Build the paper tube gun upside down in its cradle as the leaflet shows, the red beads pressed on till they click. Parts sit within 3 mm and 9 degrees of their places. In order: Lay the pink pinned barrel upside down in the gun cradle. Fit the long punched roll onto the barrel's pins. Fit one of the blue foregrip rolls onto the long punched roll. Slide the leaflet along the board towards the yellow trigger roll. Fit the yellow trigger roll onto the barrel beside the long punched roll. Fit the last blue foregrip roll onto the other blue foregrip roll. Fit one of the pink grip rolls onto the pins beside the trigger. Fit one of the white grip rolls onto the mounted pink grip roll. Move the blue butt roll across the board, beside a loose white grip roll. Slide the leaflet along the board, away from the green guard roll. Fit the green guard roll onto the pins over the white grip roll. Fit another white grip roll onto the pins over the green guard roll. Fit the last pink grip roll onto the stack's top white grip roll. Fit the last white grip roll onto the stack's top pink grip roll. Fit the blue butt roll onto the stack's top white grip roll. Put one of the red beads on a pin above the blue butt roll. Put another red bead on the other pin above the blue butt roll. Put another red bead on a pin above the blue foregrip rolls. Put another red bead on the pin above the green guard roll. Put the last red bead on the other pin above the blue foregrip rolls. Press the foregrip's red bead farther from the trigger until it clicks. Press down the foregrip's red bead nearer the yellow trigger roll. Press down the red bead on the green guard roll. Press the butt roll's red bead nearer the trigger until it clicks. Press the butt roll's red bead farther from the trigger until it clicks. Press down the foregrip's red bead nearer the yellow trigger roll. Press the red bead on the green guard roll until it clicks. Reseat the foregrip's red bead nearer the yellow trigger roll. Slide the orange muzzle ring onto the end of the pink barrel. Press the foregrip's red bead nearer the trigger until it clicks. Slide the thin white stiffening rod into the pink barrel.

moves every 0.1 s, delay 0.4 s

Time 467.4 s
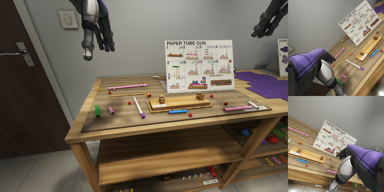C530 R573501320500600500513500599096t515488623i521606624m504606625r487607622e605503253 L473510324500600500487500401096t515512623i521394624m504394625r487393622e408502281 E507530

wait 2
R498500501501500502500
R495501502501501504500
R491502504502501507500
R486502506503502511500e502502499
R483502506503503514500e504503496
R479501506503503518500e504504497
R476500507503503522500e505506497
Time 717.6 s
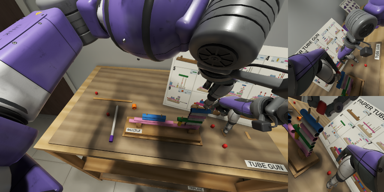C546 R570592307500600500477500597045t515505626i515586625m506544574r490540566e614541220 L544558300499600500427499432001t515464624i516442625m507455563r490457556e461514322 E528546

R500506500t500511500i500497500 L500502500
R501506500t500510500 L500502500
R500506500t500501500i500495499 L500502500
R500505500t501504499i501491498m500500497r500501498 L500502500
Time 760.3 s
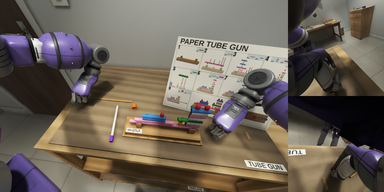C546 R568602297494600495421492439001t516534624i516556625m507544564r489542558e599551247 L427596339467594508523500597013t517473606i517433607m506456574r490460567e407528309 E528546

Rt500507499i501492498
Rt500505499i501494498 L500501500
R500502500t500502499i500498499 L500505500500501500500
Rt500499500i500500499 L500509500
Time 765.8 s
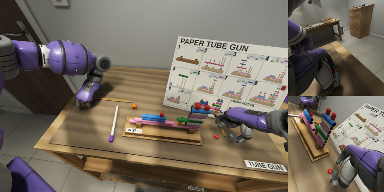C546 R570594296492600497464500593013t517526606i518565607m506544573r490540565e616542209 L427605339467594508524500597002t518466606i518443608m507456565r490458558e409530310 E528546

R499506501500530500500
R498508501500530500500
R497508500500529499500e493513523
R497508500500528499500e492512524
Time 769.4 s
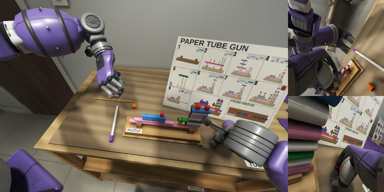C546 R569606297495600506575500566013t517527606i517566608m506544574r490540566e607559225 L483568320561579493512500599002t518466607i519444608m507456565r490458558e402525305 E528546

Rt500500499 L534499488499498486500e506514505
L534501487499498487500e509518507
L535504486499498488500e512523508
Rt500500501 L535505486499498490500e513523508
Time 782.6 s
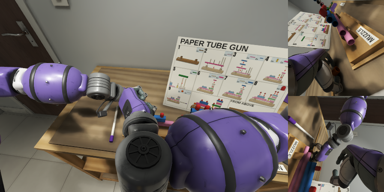C546 R501565309547553571424483563010t518529607i518565608m506543574r490540566e570547270 L488606334497593537401500490021t517478606i517428608m506456574r490460566e396539298 E528546

R499496503494508523500
R499499503495508524500
R500502502497507523500
R501505501498506522500
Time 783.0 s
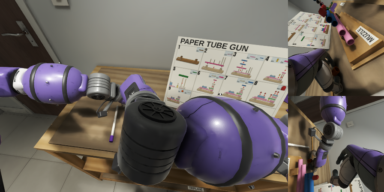C546 R499562309533576556440471575010t518529607i518565608m506543574r490540566e570554268 L488606334496593537401500490021t517478606i517428608m506456574r490460566e396539298 E528546

R501509500499505518500
R501513500500505516500
R500514500500504512500
R501513500500503509500
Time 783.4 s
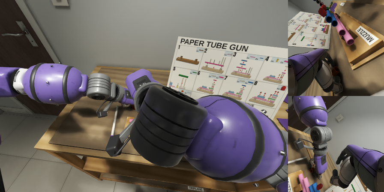C546 R498562310510588547460461583010t518529607i518565608m506543574r490540566e570563264 L488606334496593537401500490021t517478606i517428608m506456574r490460566e396539298 E528546

R500509500500502505500e504507492
hold
hold
hold
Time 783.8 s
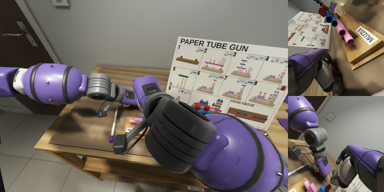C546 R498567310493589546476454586010t518529607i518565608m506543574r490540566e572573257 L488606334496593537401500490021t517478606i517428608m506456574r490460566e396539298 E528546

Lt501495500i501505500
hold
Lt500496500i500505500
Li501505500
Lt500499500i501505500
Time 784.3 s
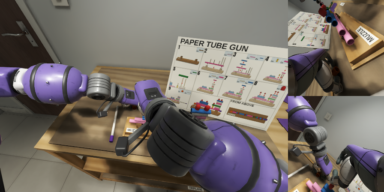C546 R497569310490588546480453586010t518529607i518565608m506543574r490540566e573575255 L488606334496593537401500490021t517478606i517428608m506456574r490460566e396539298 E528546

Lt500498500i501505500
Lt500497500i500505500
Lt500499500i500501500
Lt500499499i500502498m500500499
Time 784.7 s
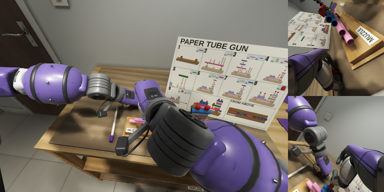C546 R497569310490588546480453586010t518529607i518565608m506543574r490540566e573575255 L488606334496593537401500490012t517473606i517435608m506456574r490460566e396540298 E528546

Lt501496498i501505497m500500497r500500497
Lt501495497i501506496
Li501506497m500500497r500500497
L499495500500501500500t500495498i501507497m500500497r500500497
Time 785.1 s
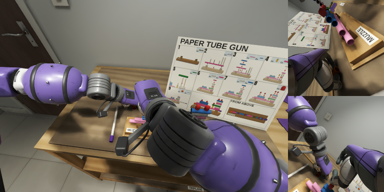C546 R497569310490588546479453586010t518529607i518565608m506543574r490540566e573575255 L488606334496593537401500490009t517471607i518439609m506456574r490460566e396540298 E528546

L499486500m500500497
L495480499500506500500m500500497r500500497
L489477497500513501500
L483479496500519501500m500500497r500499497
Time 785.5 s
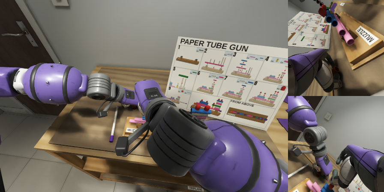C546 R497569310490588546479453586010t518529607i518565608m506543574r490540566e573575255 L488606334496593537401500490007t518469606i518439607m507456571r490460563e396540298 E528546

L481483495500523501500
L481487494500524501500t499496498m500500497r500499498
L481489494500525501500
L483491493500525501500
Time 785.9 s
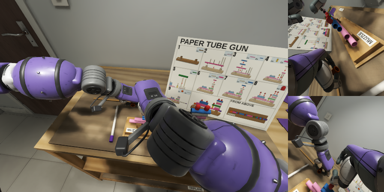C546 R497569310490588546479453586010t518529607i518565608m506543574r490540566e572575255 L486599333499593537400499499007t518469606i518439608m507456567r490459559e393536295 E528546

L484493492500525501500m500499499r500499499
L485494491501526501500
L486496491501525501500
L488497490500525501500
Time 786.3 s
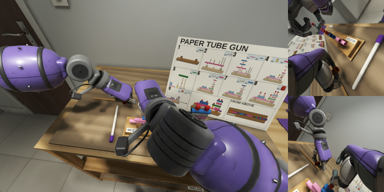C546 R497569310490588546479453586010t518529607i518565608m506543574r490540566e573575255 L478593331510593536405498532007t518469606i518439608m507456564r490458556e389531289 E528546

L489498490500525501500
L490499490501525501500
L490500488501525501500
L491500488501525501500
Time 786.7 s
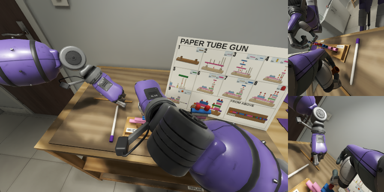C546 R497569310490588546480453586010t518529607i518565608m506543574r490540566e573575255 L473590327521593532422496563007t518469606i518439608m507455563r490457556e388530288 E528546

L492500488501524501500
L492501488501524501500
L492502488501524501500
L493501489501523501500
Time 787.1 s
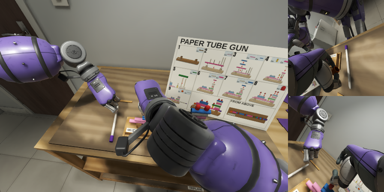C546 R497569310490588546480453586010t518529607i518565608m506543574r490540566e573575255 L468589322531593522453495588007t518469606i518439608m507455563r490457556e389531290 E528546

L494501490501521501500
L495501492501518500500
L496501493500514500500
L498500495500509500500
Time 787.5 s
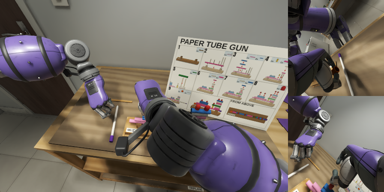C546 R497569310490588546480453586010t518529607i518565608m506543574r490540566e573575255 L465590317536592513482493598007t518469606i518439608m507455563r490457556e390532292 E528546

hold
L500500500
hold
hold
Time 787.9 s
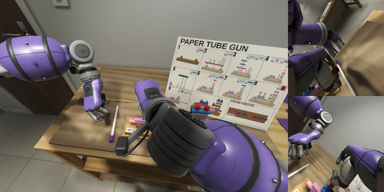C546 R497569310490588546479453586010t518529607i518565608m506543574r490540566e573575255 L463590313538592505508492599007t518469606i518439608m507455563r490457556e392533294 E528546

Rt503502501i499503502m500500501
Rt523513502i499517509m499503518r500499507
Rt541530496i500550507m497528545r498508533
Rt542546482i508567490m497579543r495549553
Rt521553470i507550483m499598511r492593530
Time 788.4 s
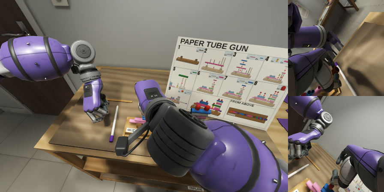C546 R497569310490588546479453586010t518529607i518565608m506543574r490540566e573575255 L463590312538592503511492599007t518469606i518439608m507455563r490457556e392533294 E528546

Rt497547469i508523486m501577480r493592494
Rt488528481i504508493r498554476
Rt490511494i503505495
Rt494502501i501504496m500503497
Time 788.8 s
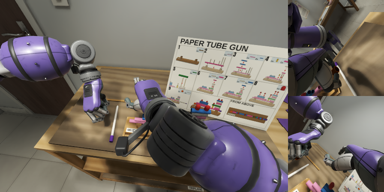C546 R497569310490588546480453586031t566567598i521627610m503598627r486569617e573575255 L463590312538592504511492599007t518469606i518439608m507455563r490457556e392533294 E528546

R500507500
R500521500t498501500
R501534501
R501542500
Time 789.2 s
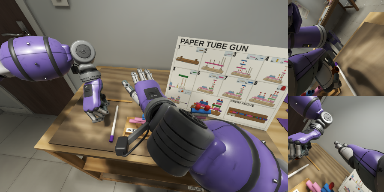C546 R497569310490588546480453586029t558603574i527642599m504653603r482644598e573575255 L463590312538592504511492599007t518469606i518439608m507455563r490457556e392533294 E528546

R500541500t501500500e507516478
R500536500500499501500
R500526500
R500517500t499500500
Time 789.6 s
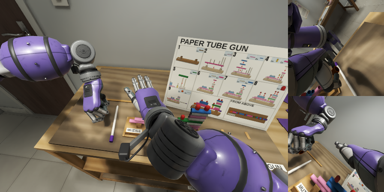C546 R498579311490588546479453586030t556604574i527643597m504654602r482645598e574579251 L463590312538592504511492599007t518469606i518439608m507455563r490457556e392533294 E528546

R500510500
R500507500t498501500
R500506500
R500507500
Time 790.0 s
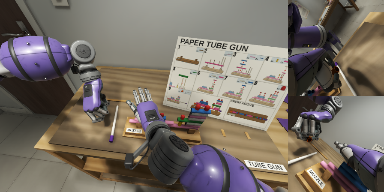C546 R497592310489588546479453586030t557603574i527643597m504654602r482645598e576584242 L463590312538592504511492599007t518469606i518439608m507455563r490457556e392533294 E528546

R500508500t499500500
R501510500
R501510500500501500500t501500500
R501510500t501500500
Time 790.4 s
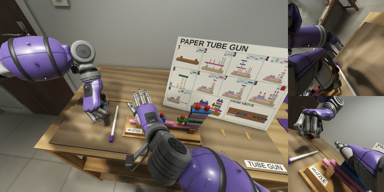C546 R497594311489588546479453586030t556604574i527643597m504654602r482645598e576586241 L463590312538592504511492599007t518469606i518439608m507455563r490457556e392533294 E528546

R500510500
hold
Rt501500500
R501504500
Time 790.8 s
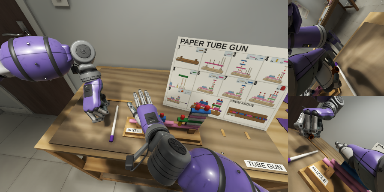C546 R498594311489588546479452585030t556604574i527643597m504654602r482645598e576586241 L463590312538592504511491599007t518469606i518439608m507455563r490457556e392533295 E528546

R501492500t499500500e502495505
R508480501500502502500t497501500e505492506
R521472500500507505500t496501500e511492501
R531478498499510507500t499501500
R534492498499511508500
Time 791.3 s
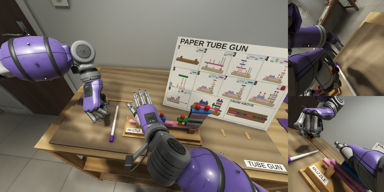C546 R498594310490588546479453586030t557603574i527643597m504654602r482645598e575586241 L463590312538592504511492599007t518469606i518439608m507455563r490457556e392533294 E528546

R526507498500509507500
R513518499500506504500t501500500
R503520500
R500515501500501500500
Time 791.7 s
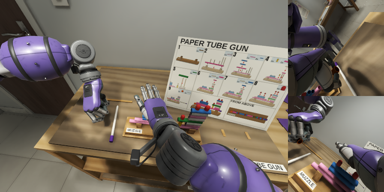C546 R505586310488588546489453588029t554605574i527643597m504654602r482645598e579583241 L463590312538592504511492599007t518469606i518439608m507455563r490457556e392533294 E528546

R500510500t501499500
R500508500e502500498
R500507500t499500500
R500507500t499500500
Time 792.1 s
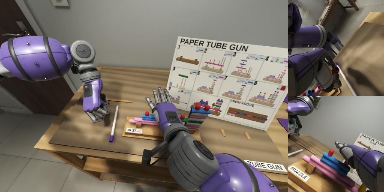C546 R512591310486588546500453588030t556604574i527643597m504654602r482645598e582586233 L463590312538592504511492599007t518469606i518439608m507455563r490457556e392533294 E528546

R500508500
R500510500 Lt499496497
R499511500
hold
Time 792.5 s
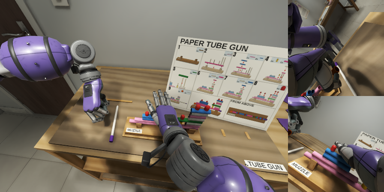C546 R512594310487587547500453588030t556603574i527643597m504654602r482645598e582587232 L463590312538592504511492599007t518469606i518439608m507455563r490457556e392533294 E528546

hold
R500510500
hold
R500511500
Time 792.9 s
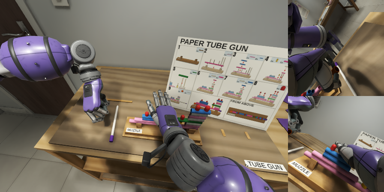C546 R512594310487587547500453588030t555604574i527643597m504654602r482645598e582587232 L463590312538592504511491599007t517469606i518439608m507455563r490457556e392533294 E528546

R500513500
R500515500
R500517500
R500519500
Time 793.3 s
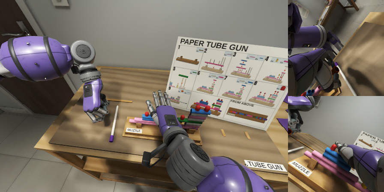C546 R512594310487588546500453588030t555604574i527643597m504654602r482645598e582587232 L463590312538592504511492599007t517469606i518439608m507455563r490457556e392533294 E528546

hold
hold
hold
R500506500
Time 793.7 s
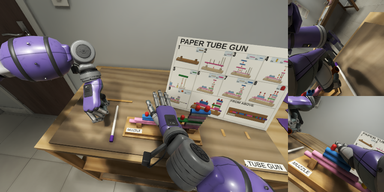C546 R512594310487587547500453588030t555604574i527643597m504654602r482645598e582587232 L463590312538592504511491599007t517469606i518439608m507455563r490457556e392533295 E528546

R500493500
R503477501502502500500e501494509
R508467500503503500500e504489513
R518480497502506498500
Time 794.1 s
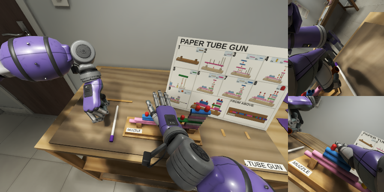C546 R512594310487588546500453589030t555604574i527643597m504654602r482645598e582587232 L463590312538592504511491599007t517469606i518439608m507455563r490457556e392533295 E528546

R526501497501508497500
R525515497500507497500
R517517498500505498500
R510515499
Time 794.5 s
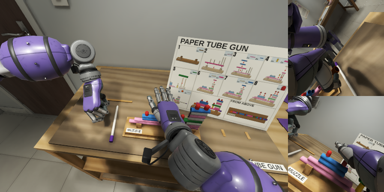C546 R513587310488588546502453589030t555604574i527643597m504654602r482645598e582585235 L463590312538592504511492599007t517469606i518439608m507455563r490457556e392533294 E528546

R505511499500501499500
R502508500
R500506500
R500506500
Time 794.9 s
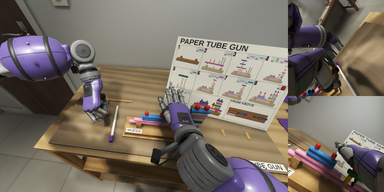C546 R523590309496588548508453588030t555604574i527643597m504654602r482645598e586585230 L463590312538592504511492599007t517469606i518439608m507455563r490457556e392533294 E528546

R500508500
R500509500e501500498
R500511500
Rt498501500
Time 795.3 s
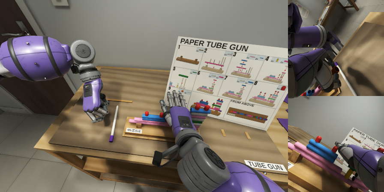C546 R524593309497588548509453588030t555604574i527643597m504654602r482645598e586586227 L463590312538592504511492599007t517469606i518439608m507455563r490457556e392533294 E528546

Rt500501500
hold
Rt501500500
R499510500
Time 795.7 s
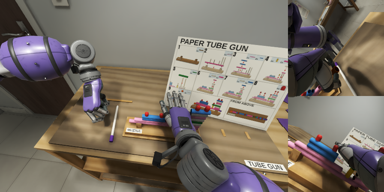C546 R524594309497588548508452588030t555604574i527643597m504654602r482645598e587586227 L463590312538592504511492599007t517469606i518439608m507455563r490457556e392533294 E528546

R499512500t501499500
R500514500
R500516500t499500500
R500518500
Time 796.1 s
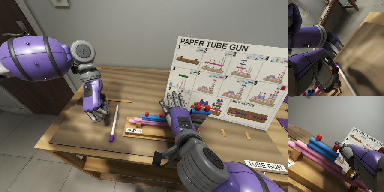C546 R524594309498588547508453588029t556604574i527643597m504654602r482645598e587585228 L463590312538592504511492599007t517469606i518439608m507455563r490457556e392533294 E528546

hold
hold
R498503500t501500500
R496486501e498498508
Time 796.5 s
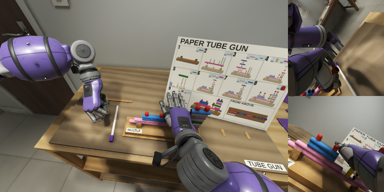C546 R524594309498588548507452588030t556604574i527643597m504654602r482645598e587586228 L463590312538592504511491599007t517469606i518439608m507455563r490457556e392533295 E528546

R491465502502497502500e499490520
R490450500502493501500e503482526
R498457496501484499500
R510472494501475498500
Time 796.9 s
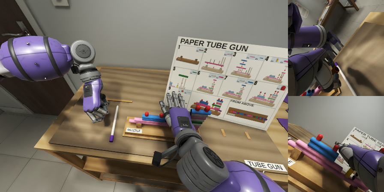C546 R524594308498589546507455589030t556604574i527643597m504654602r482645598e586585228 L463590312538592504511492599007t517469606i518439608m507455563r490457556e392533294 E528546

R519486492501470498500
R521493491501470498500
R519498492501474498500
R517501494501477499500
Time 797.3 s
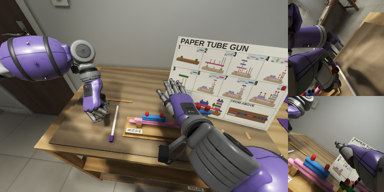C546 R522577308491588546494453588030t556604574i527643597m504654602r482645598e589579235 L463590312538592504511492599007t517469606i518439608m507455563r490457556e393533294 E528546

R513505496500481500500
R510509498500486500500
R505511500500492500500
R502510500
